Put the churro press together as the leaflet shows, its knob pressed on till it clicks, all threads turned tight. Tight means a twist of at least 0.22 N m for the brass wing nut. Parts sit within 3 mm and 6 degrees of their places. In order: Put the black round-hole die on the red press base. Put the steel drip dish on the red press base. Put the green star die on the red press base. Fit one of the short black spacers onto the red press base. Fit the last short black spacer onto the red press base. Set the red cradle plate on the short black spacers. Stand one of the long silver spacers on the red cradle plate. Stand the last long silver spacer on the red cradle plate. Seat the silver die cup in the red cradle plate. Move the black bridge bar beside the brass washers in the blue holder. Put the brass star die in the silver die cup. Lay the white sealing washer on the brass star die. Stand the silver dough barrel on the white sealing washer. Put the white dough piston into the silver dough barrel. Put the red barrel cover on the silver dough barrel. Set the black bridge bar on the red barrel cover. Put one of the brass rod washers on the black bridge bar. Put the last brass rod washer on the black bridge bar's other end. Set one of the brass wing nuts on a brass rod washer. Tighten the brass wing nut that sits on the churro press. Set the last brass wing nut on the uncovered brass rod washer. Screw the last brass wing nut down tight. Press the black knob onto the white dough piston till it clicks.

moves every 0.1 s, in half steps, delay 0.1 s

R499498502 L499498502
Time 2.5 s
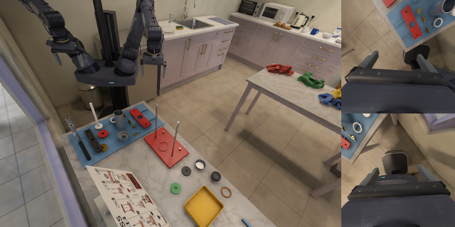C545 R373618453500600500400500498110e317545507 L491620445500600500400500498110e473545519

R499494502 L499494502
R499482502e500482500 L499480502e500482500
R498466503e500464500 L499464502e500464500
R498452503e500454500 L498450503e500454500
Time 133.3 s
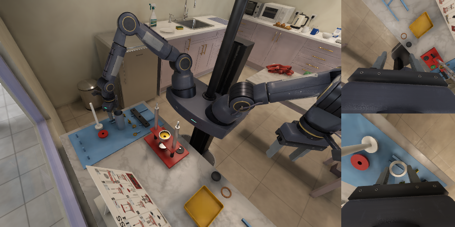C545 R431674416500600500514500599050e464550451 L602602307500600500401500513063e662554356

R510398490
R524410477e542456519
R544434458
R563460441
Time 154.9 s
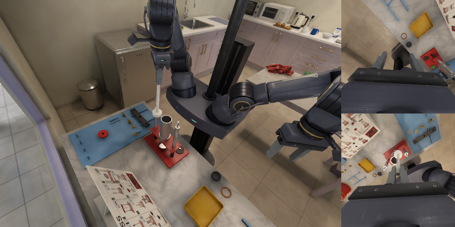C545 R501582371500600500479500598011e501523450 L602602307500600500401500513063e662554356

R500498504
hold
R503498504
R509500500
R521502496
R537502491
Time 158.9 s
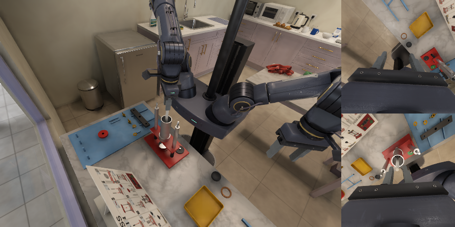C545 R509608369500600500478500598040e499525443 L602602307500600500401500513063e662554356

R431500516500498500536
R421522518500496500500
R418542518500496500500
R416556519500496500500
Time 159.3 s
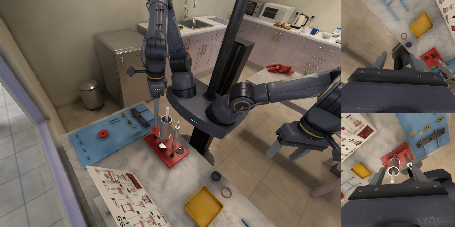C545 R493612372500600500476500597076e495526445 L602602307500600500401500513063e662554356

R418564518499496502500
R423568519499496502500
R426572518500494500500
R427570516e455528486
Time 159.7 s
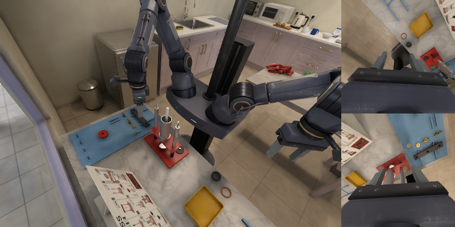C545 R476627375500600500472500596076e488530443 L602602307500600500401500513063e662554356

R426572518499496502500
R428572517499496502500
R427572516499496502500
R427570516500496500500
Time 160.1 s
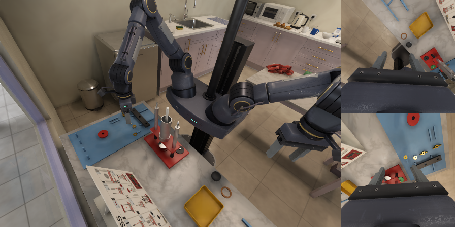C545 R460643378500600500469500595076e478538439 L602602307500600500401500513063e662554356

R428570517500496500500
R427572519499496502500
R428570517497496501500
R428570517497496501500
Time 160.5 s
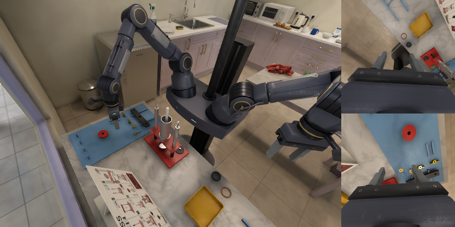C545 R444658382500600500466500594076e468548436 L602602307500600500401500513063e662554356

R427572516500496500500
R429570515500496500500
R434566515499496502500
R439558514499496502500
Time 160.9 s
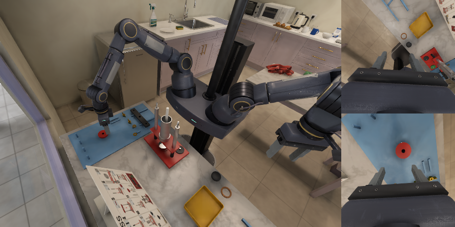C545 R429673385500600500463500593076e459562435 L602602307500600500401500513063e662554356

R456542509
R475524507e485532503
R491510504
hold
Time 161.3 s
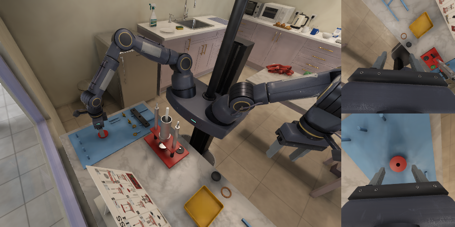C545 R423680386500600500462500593076e456569435 L602602307500600500401500513063e662555356

hold
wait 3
R502496501
R503496499
hold
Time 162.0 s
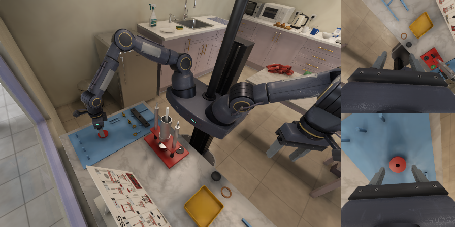C545 R423680386500600500462500593076e456569435 L602602307500600500401500513063e662554356

hold
hold
R499508502
R499520502
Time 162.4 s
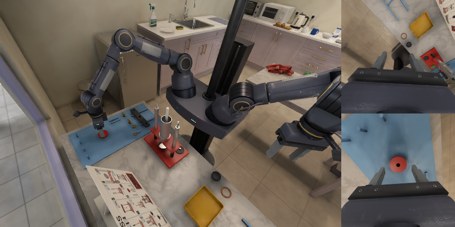C545 R423681386500600500462500593076e456570434 L602602307500600500401500513063e662554356

R501530503
R502534501
R501526503
R501516503
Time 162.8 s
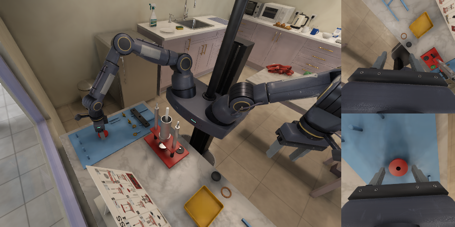C545 R423687386500600500462500593076e455574433 L602602307500600500401500513063e662554356

R499508502
hold
hold
R502498501500500500475
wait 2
R501498503
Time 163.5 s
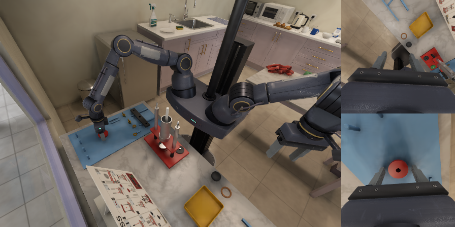C545 R423688386500600500462500593076e454575432 L602602307500600500401500513063e662554356

hold
hold
hold
hold
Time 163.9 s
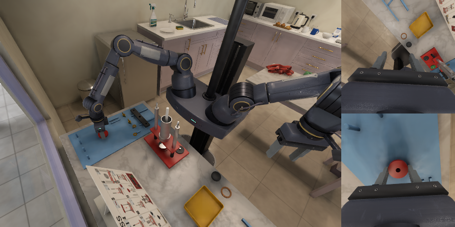C545 R423688386500600500462500593054e454575433 L602602307500600500401500513063e662554356

R501496503
R501486503
R502472501
R514456496
R531446494
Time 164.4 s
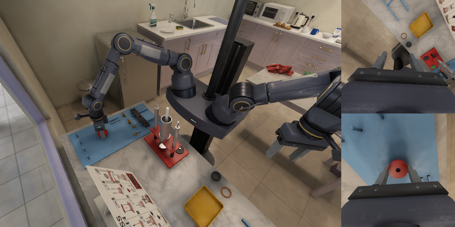C545 R424683386500600500463500593054e456571433 L602602307500600500401500513063e662554356

R553434491
R570428489
R579426487
R580424488
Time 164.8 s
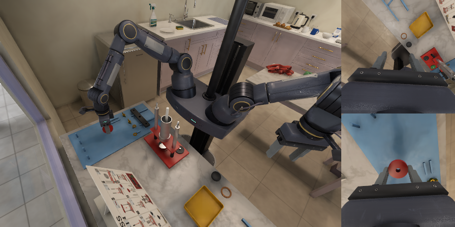C545 R437668383500600500463500593054e463556434 L602602307500600500401500513063e662554356

R581422486e541440514
R581422486
R579426487
R579424487
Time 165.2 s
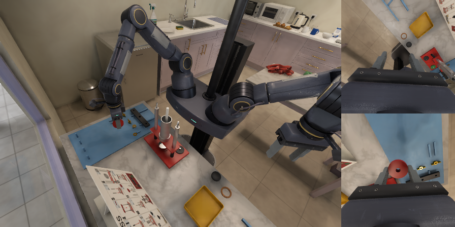C545 R454652379500600500463500593054e473543437 L602602307500600500401500513063e662554356

R581422486
R580424488
R581424486
R579426487
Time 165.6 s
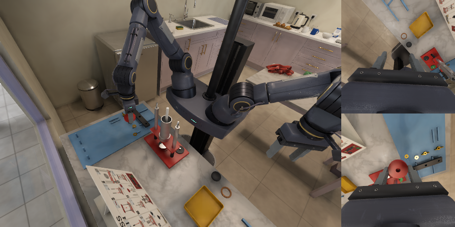C545 R472636376500600500463500593054e483534440 L602602307500600500401500513063e662554356

R579424487
R580422488
R579426487
R579426487500498500500
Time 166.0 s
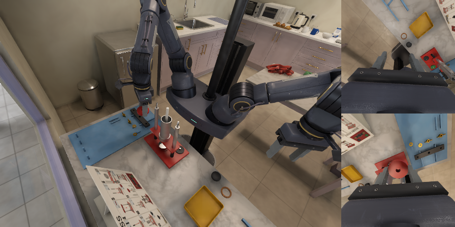C545 R488620372500600500463500593054e492528444 L602602307500600500401500513063e662554356

R576428488
R565436491
R548452493
R530470496
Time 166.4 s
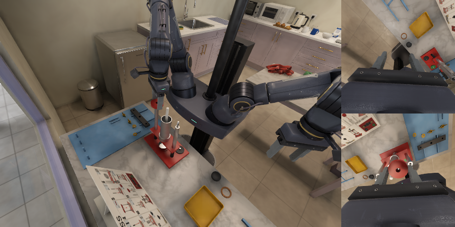C545 R502606370500600500462500592054e498525445 L602602307500600500401500513063e662554356

R513486501
hold
hold
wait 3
R500500504
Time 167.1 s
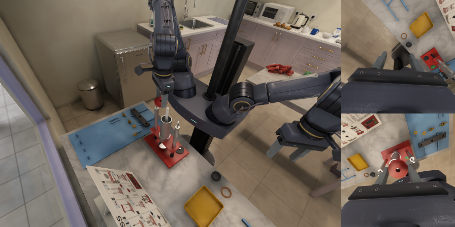C545 R504605369500600500462500592054e498525445 L602602307500600500401500513063e662554356

hold
R498500503
hold
hold
R512500502
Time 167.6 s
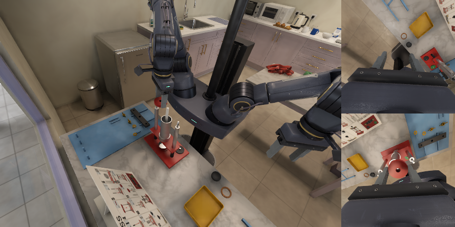C545 R504605369500600500462500592054e498525445 L602602307500600500401500513063e662554356

R526502499
R537504496
R538508494
R526512499
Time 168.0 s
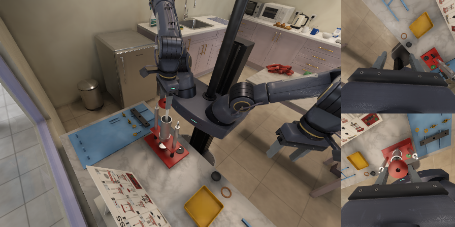C545 R511607368500600500462500592054e499525442 L602602307500600500401500513063e662554356

R511514501
R501512503
R498508503
R498504503
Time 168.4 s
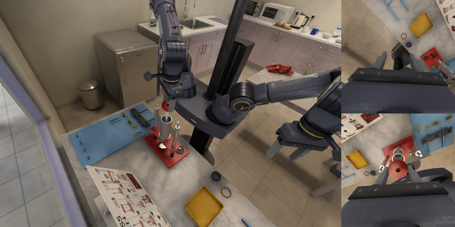C545 R512609368500600500462500592054e499525441 L602602307500600500401500513063e662554356

hold
hold
hold
R501508503
R501522503
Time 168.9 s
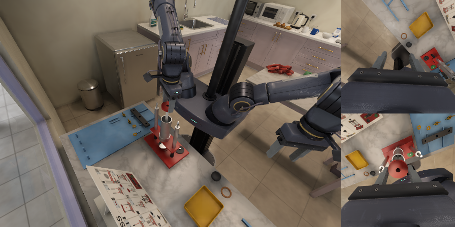C545 R512610368500600500462500592054e499525441 L602602307500600500401500513063e662554356

R500540504e487508486
R500552504
R500554504
R500546504
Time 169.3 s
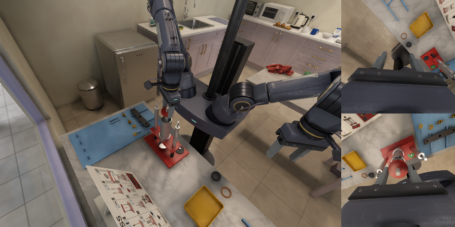C545 R512621368500600500462500592054e497527437 L602602307500600500401500513063e662554356

R501534503
R501522503
R500514504
R498510503
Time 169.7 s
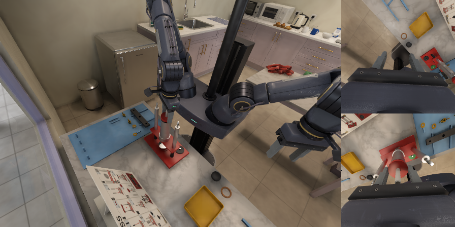C545 R512627368500600500462500592054e497528434 L602602307500600500401500513063e662554356

R499508502
R501506503
hold
R501500503
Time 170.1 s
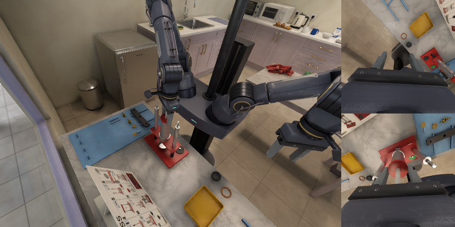C545 R512628368500600500462500592054e496528433 L602602307500600500401500513063e662554356

hold
hold
R501498503500500500514
hold
hold
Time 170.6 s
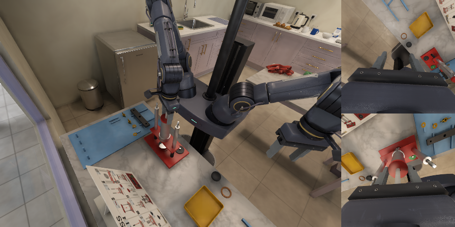C545 R512628368500600500462500592055e496528433 L602602307500600500401500513063e662554356

hold
hold
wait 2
R500488504
R498474503500502500486
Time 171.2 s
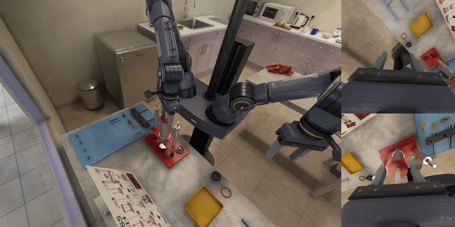C545 R512628368500600500462500592068e496528433 L602602307500600500401500513063e662554356

R485458506500504500500
R471446507500506500500
R457438510500512500500
R451436514500516500500
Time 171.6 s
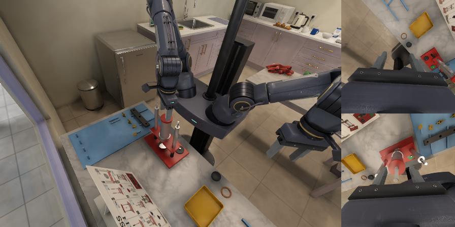C545 R508618369500600500465500594054e497526440 L602602307500600500401500513063e662554356

R450460524500520500500
R450488536500526500500
R455520548500532500500
R461544554500534500500
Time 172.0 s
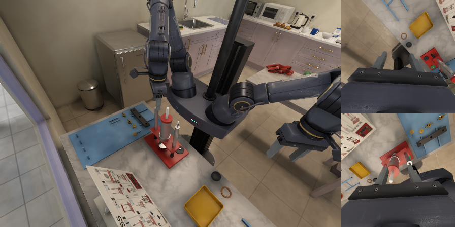C545 R497612374500600500482500598054e497524448 L602602307500600500401500513063e662554356

R463560557500534500500
R465568558500536500500
R468574560500536500500
R472578558499534502500
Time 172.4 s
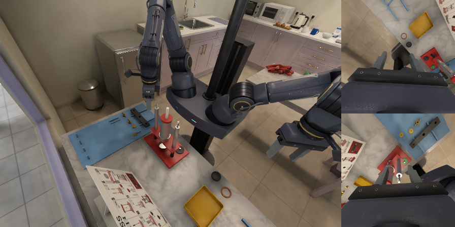C545 R489626386500600500509500600054e496525452 L602602307500600500401500513063e662554356

R472580558499534502500
R471580559500536500500
R473580560500536500500
R473580560500536500500e470518481
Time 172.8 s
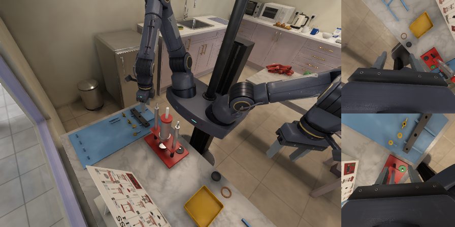C545 R483643398500600500535500594054e492527449 L602602307500600500401500513063e662554356

R472578558500534500500
R471582559500534500500
R472580558500534500500
R473576556500534500500
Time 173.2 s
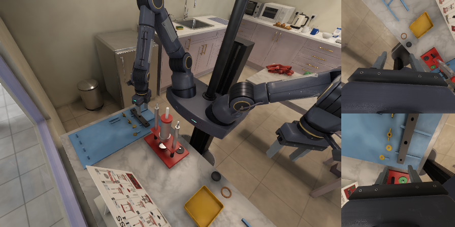C545 R477661411500600500557500582054e484533442 L602602307500600500401500513063e662554356

R476572555499532502500
R478562547499528502500
R484546537500520500500
R489528524500512500500
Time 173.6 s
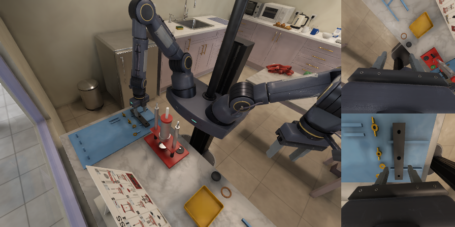C545 R472676421500600500574500567054e476541435 L602602307500600500401500513063e662554356

R496512511502506501500
hold
hold
hold
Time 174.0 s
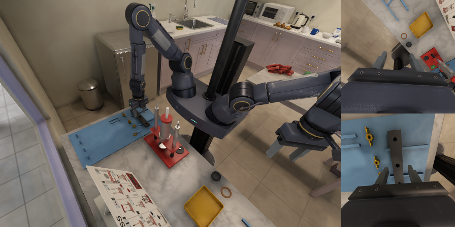C545 R471678423500600501577500564054e476542433 L602602307500600500401500513063e662554356

hold
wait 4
R500510500
R499520502
R499532502
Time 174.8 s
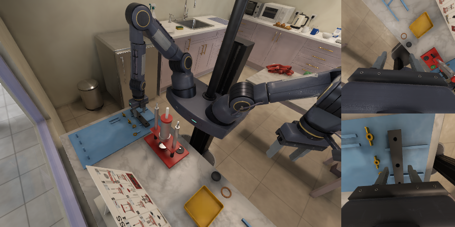C545 R471680423500600501577500564054e475544431 L602602307500600500401500513063e662554356

R499538502497500501500
R499530502
R501518503
hold
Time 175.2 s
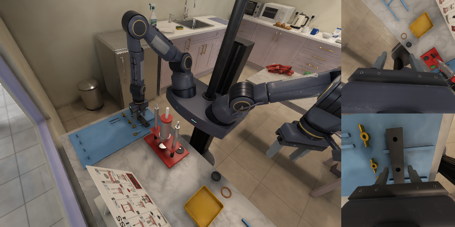C545 R471686423500600500577500564054e472550425 L602602307500600500401500513063e662554356

hold
hold
R501500503500500500473
hold
hold
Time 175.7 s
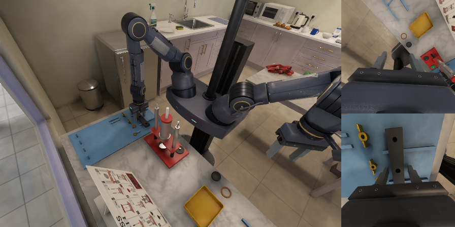C545 R471687423500600500577500564054e472550425 L602602307500600500401500513063e662554356

hold
hold
hold
R501492503
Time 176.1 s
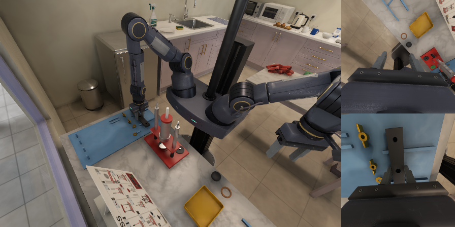C545 R471687423500600500577500564033e472550425 L602602307500600500401500513063e662554356

R499478502
R506456501
R515430502
R526412503e548424578
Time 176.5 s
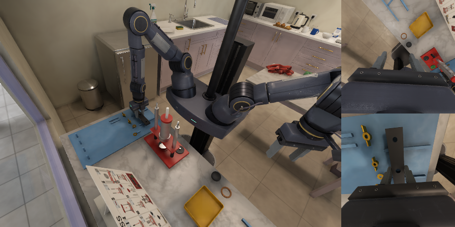C545 R472678423500600500577501564033e477542432 L602602307500600500401500513063e662554356

R533404503
R537400500
R541400496
R544402488
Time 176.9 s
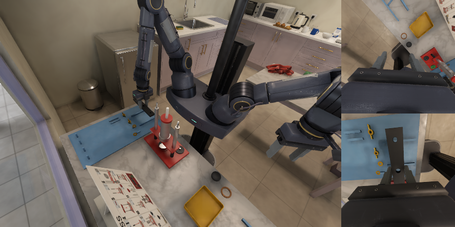C545 R480657422499600499577501564033e492526452 L602602307500600500401500513063e662554356

R545408477
R548412463
R553416452
R553422443
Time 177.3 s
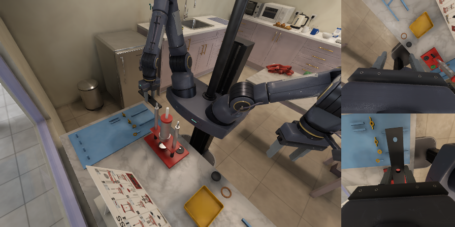C545 R491638415499600500577501564033e504521466 L602602308500600500401500513063e662554356

R552428435
R552434433
R552438428
R554440425
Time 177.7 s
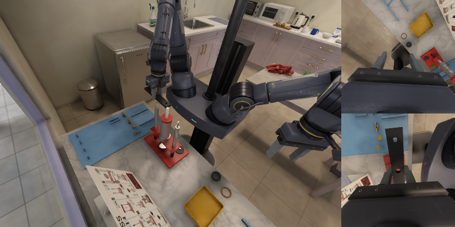C545 R502623400500600500577501564033e506520465 L602602307500600500401500513063e662554356

R554442425
R551444430
R545448436
R537456447
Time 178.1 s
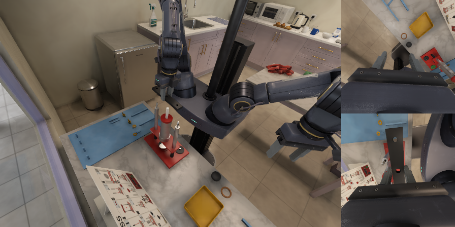C545 R513611385500600500577500564033e508520456 L602602307500600500401500513063e662554356

R525468464
R514484483
R505494496
hold
